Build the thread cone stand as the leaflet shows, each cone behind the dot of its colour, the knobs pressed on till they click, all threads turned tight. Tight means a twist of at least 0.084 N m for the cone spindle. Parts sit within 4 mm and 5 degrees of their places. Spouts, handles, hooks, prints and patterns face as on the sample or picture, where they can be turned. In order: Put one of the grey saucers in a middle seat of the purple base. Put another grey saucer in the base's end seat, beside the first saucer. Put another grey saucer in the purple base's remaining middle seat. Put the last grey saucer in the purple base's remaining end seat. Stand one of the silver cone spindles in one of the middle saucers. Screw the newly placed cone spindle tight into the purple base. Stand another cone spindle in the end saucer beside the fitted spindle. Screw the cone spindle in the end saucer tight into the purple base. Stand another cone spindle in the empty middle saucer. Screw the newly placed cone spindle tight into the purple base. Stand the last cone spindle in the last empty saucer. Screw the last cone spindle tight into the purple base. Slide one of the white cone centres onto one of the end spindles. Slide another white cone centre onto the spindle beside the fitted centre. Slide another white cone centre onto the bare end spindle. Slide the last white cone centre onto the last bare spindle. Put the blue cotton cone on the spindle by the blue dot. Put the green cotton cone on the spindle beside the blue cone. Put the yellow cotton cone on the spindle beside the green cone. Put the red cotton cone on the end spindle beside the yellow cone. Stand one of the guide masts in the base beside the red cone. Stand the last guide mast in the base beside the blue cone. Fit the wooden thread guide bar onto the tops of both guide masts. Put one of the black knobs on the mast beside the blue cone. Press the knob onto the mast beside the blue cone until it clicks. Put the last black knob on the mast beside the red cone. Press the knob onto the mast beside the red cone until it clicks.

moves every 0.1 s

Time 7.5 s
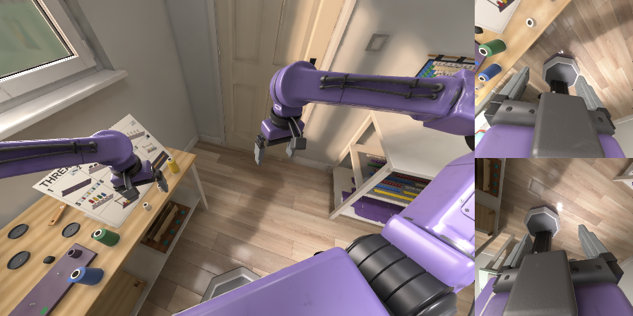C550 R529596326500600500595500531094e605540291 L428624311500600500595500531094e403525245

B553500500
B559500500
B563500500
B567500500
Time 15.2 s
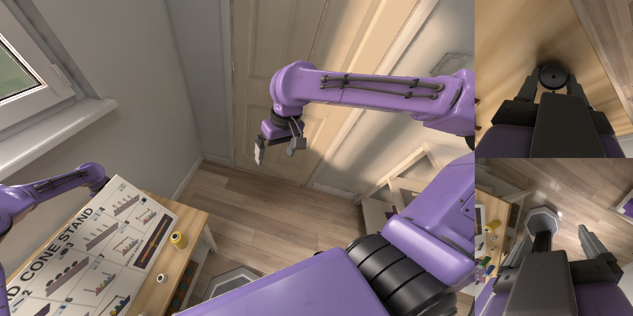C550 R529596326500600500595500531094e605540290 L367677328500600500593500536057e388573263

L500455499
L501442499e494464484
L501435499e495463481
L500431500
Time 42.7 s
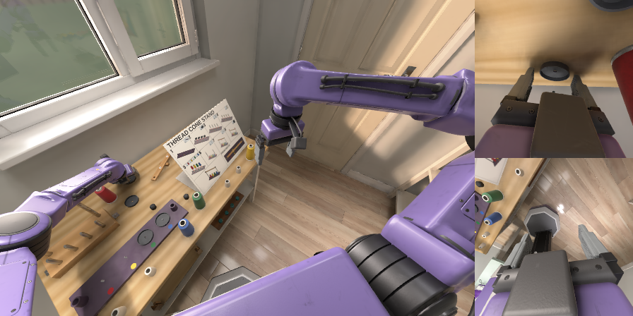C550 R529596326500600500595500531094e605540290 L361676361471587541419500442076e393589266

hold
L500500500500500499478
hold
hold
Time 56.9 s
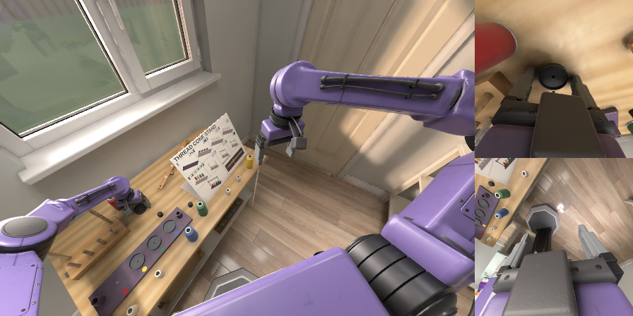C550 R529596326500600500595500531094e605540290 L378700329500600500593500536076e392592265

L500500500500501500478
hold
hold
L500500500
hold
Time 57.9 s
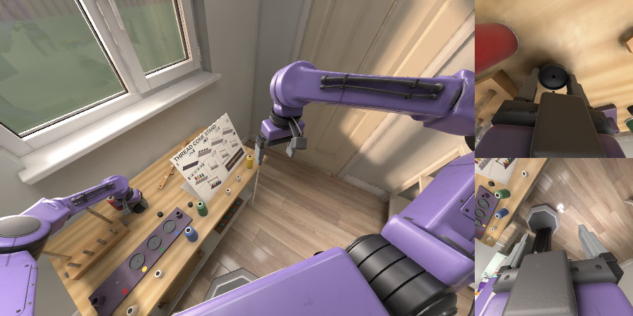C550 R529596326500600500595500531094e605540290 L378696329500600500594500535057e391589264

L515451491
L519444488e484450482
L523441486
L525441484
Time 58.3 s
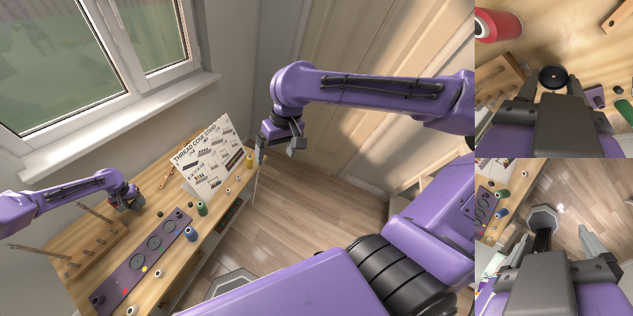C550 R529596326500600500595500531094e605540290 L384679326499600501594500535057e385572259

L528447482
L530456481
L528471482
L524484484
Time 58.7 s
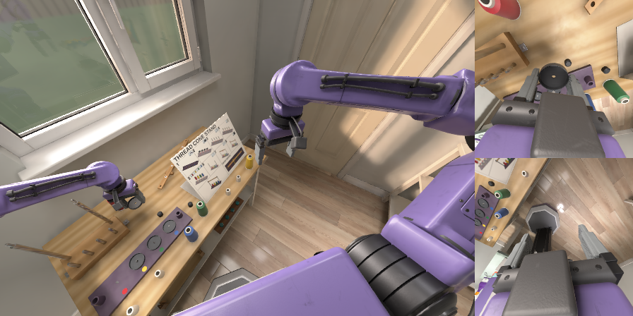C550 R529596326500600500595500531094e605540290 L393663320499600501594500535057e384558253

L519493488e499491494
L516498490
L521501487
L529504482
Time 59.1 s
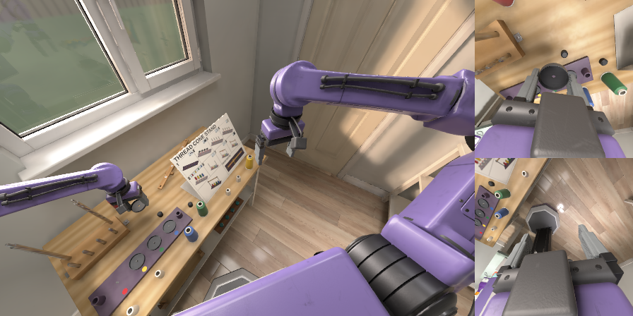C550 R529596326500600500595500531094e605540290 L400662316500600500594500535057e384555251

L536508478
L539510477
L532511480e506495505
L523508486
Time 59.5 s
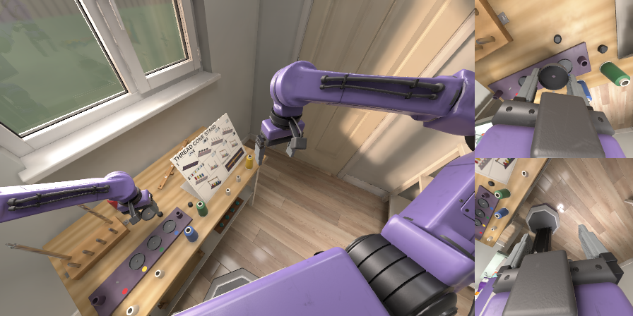C550 R529596326500600500595500531094e605540290 L411665309499600500594501535057e387552253

L512505492
L505502496500500499500
hold
hold
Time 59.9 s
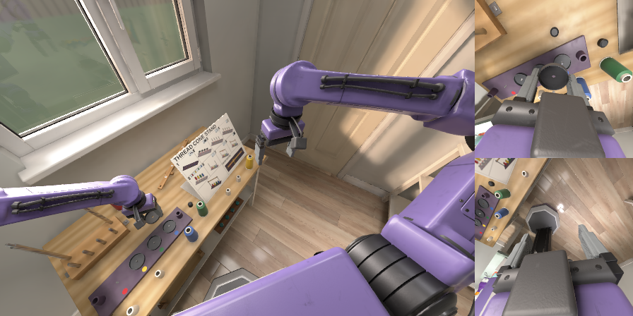C550 R529596326500600500595500531094e605540290 L415666307500600500594500535057e387552254

hold
B500500501
B500500508
B500500521
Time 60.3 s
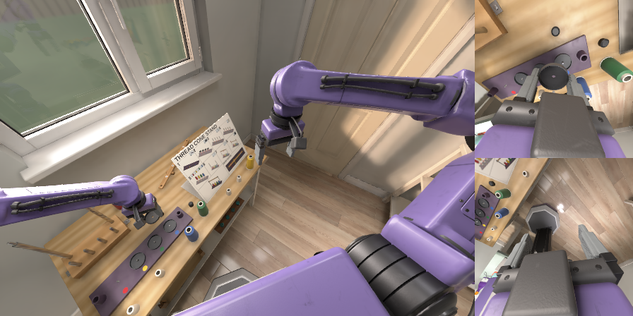C550 R529596326500600500595500531094e605540289 L414666307500600500594500535057e387552254

R499500500 B500500537
L498500499 B500500551
R497499500 B500500562
L498500499500499500500 B500500569
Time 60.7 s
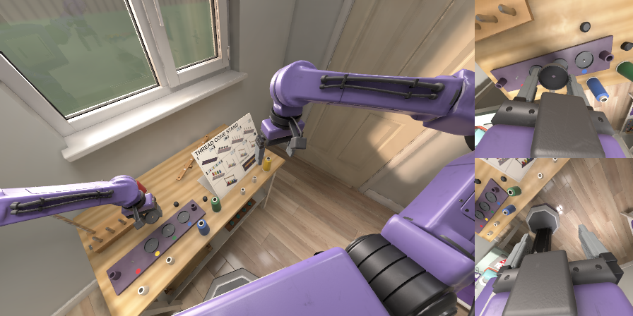C550 R529596326500600500595500531094e607540288 L414666307500600500594500535057e388552256

B500500573
R500500499 L500500499 B500500573
B500500570
B500500563
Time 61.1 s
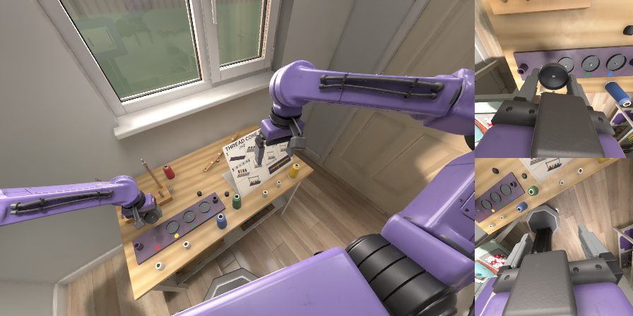C550 R529596326500600500595500531094e607540288 L414666307500600500593500536057e388552256

R500500500 B500500554
B500500542
R501500500 B500500527
R502500500 L502499501 B500500512
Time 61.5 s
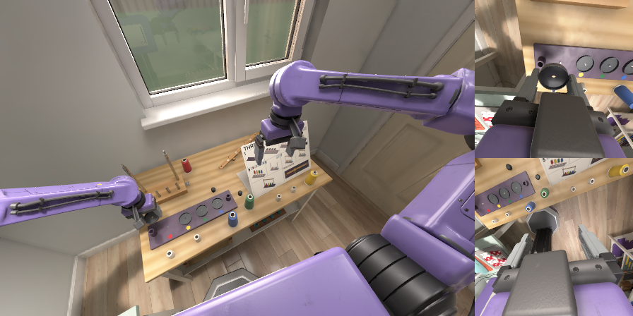C550 R529596326500600500595500531094e605539290 L415666307500600500593500536057e388552254

R503500500
hold
hold
L500500500
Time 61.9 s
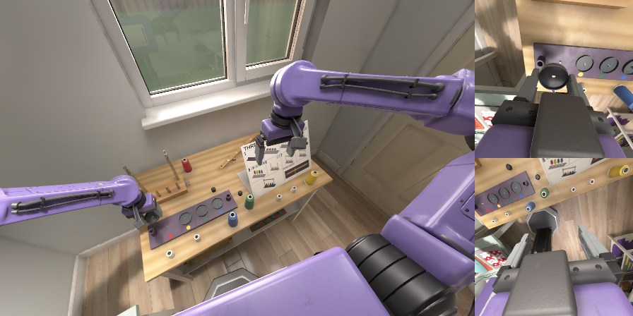C550 R529596326500600500595500531094e605540290 L414666307500600500593500536057e387552254

hold
hold
hold
hold
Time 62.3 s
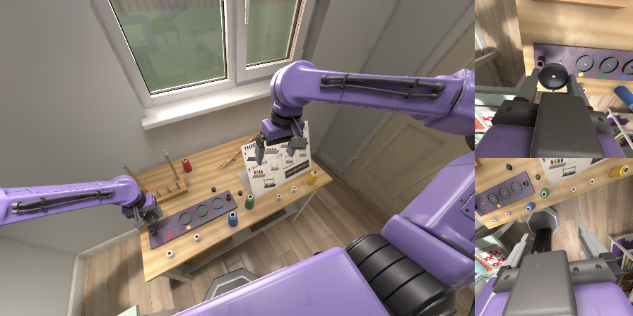C550 R529596326500600500595500531094e605540290 L415666307500600500593500536057e387552254

L502499500500504500500
L503499500500509500500
L506499499500518500500
L508498499500525500500
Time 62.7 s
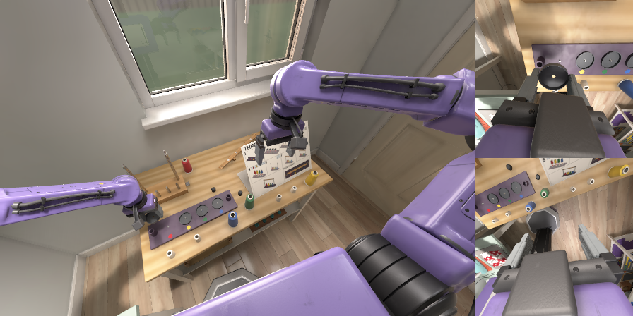C550 R529596326500600500595500531094e605540290 L416666307500600500597500524057e387552254

L508498499500525500500
L506499499500520500500e496505498
L505501499500516500500
L504504499500514500500
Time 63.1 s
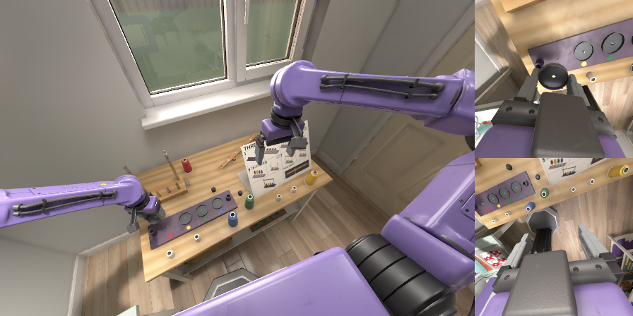C550 R529596326500600500595500531094e605540290 L418665307500600500600500500057e386553253

L505518499500516500500
L506532499500518500500
L506545500500519500500e504530519
L506549500501517500500e504532518
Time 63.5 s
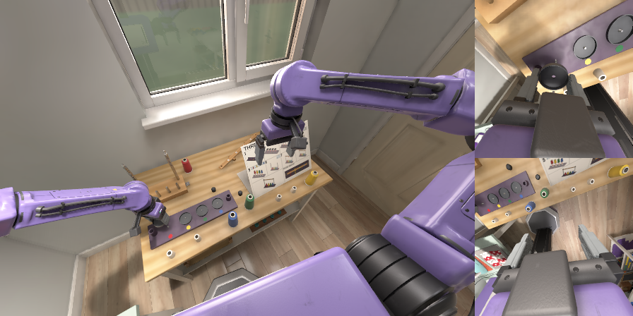C550 R529596326500600500595500531094e605540290 L420676306500600499598500479057e387559258

L504541500501513500500e504529515
L503529499501508500500
L501516499
L501507499500502500500
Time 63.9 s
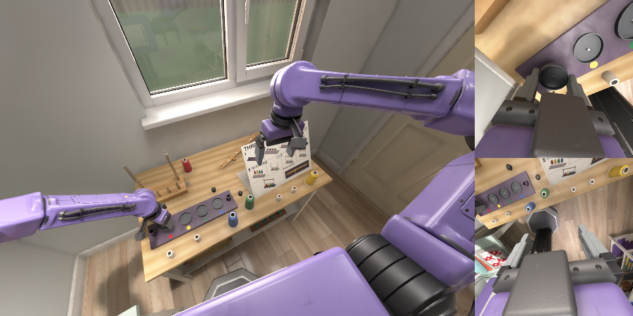C550 R529596326500600500595500531094e605540290 L421686306500600500596500470057e389567262

hold
hold
hold
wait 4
L500505500
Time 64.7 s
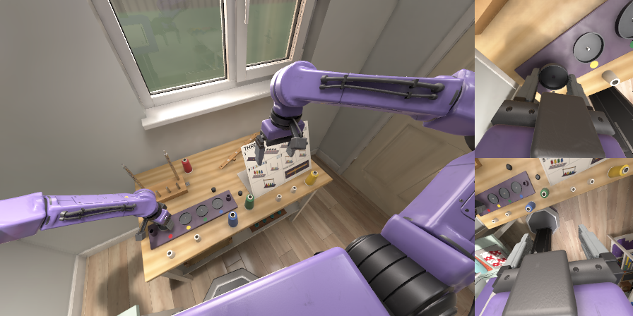C550 R529596326500600500595500531094e605540290 L421686306500600500595500470057e389567262

L500511500
L500516500
L500518500
L500516500
